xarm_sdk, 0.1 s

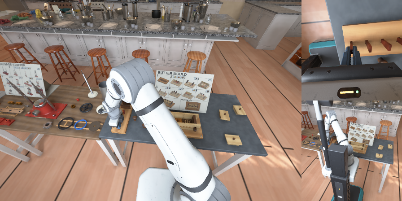R 416 405 860, 0 0 -100, 100 -3 0, 5. Base. Camera 4 157 1563, 69 6 -72, 8 -100 0
arm.set_servo_cartesian([416.1, 404.9, 859.7, 180.0, 0.1, 88.2])
arm.set_gripper_position(40)
base.move(0.0, 0.0, 0.0)

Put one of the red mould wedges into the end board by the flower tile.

arm.set_servo_cartesian([416.1, 404.9, 863.6, 179.9, 0.1, 88.2])
arm.set_gripper_position(0)
base.move(-0.2, 0.0, 0.0)
